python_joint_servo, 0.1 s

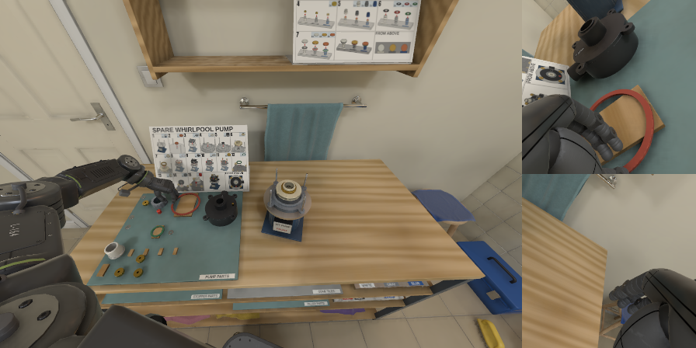R joints 26 108 -4 119 99 -68 29, 419 -384 383, 0 0 -100, 100 0 0, 81, tips 13 -10 103, 18 89 104, 3 90 105, -11 90 102, -24 88 86. L joints 69 73 -97 56 138 -65 -98, 452 527 50, -3 4 -100, -47 88 5, 14, tips 12 -26 104, 20 -53 106, 5 -52 105, -8 -34 55, -17 -33 50. Torso joints 715. Base. Head 18 42. Camera 132 26 612, 71 23 -67, 31 -95 0
right.servo_j([0.449, 1.884, -0.064, 2.082, 1.722, -1.190, 0.502])
right.gripper.move(0.081)
right.move_thumb(0.013, -0.010, 0.103)
right.move_index(0.018, 0.089, 0.104)
right.move_middle(0.003, 0.090, 0.105)
right.move_ring(-0.011, 0.090, 0.102)
right.move_little(-0.024, 0.088, 0.086)
left.servo_j([1.210, 1.273, -1.686, 0.970, 2.416, -1.129, -1.703])
left.gripper.move(0.014)
left.move_thumb(0.012, -0.026, 0.104)
left.move_index(0.020, -0.053, 0.106)
left.move_middle(0.005, -0.052, 0.105)
left.move_ring(-0.008, -0.034, 0.055)
left.move_little(-0.017, -0.033, 0.050)
torso.move(0.715)
base.move(0.000, 0.000, 0.000)
head.move(0.313, 0.731)

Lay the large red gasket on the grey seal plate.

right.servo_j([0.451, 1.885, -0.066, 2.082, 1.723, -1.191, 0.502])
left.servo_j([1.155, 1.214, -1.693, 0.878, 2.470, -1.125, -1.781])
left.move_thumb(0.012, -0.026, 0.105)
left.move_middle(0.005, -0.052, 0.106)
left.move_little(-0.018, -0.033, 0.050)
